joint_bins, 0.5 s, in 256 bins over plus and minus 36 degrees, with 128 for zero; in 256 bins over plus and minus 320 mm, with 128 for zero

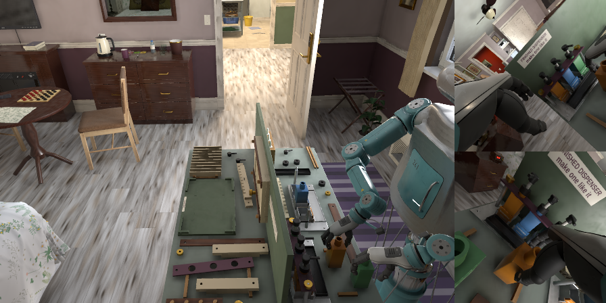R joints 56 -2 -90 86 16 -87 88, 414 93 90, 0 0 -100, 100 4 0, 49, tips 15 11 125, 21 76 126, 4 75 126. L joints 67 90 -82 133 40 -37 51, 411 326 238, 20 -5 -98, -95 25 -21, 60, tips 15 -9 125, 21 -84 125, 4 -85 125. Torso joints 420. Base. Camera 818 914 1050, 1 -84 -54, -100 0 -2

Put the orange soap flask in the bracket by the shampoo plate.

135 130 130 138 135 119 128 86 128 134 128 128 126 128 128 125 128 128 128 128 128 128 128 128 160 128 128 128 128 128 128 128 128 128 128 128 128 128
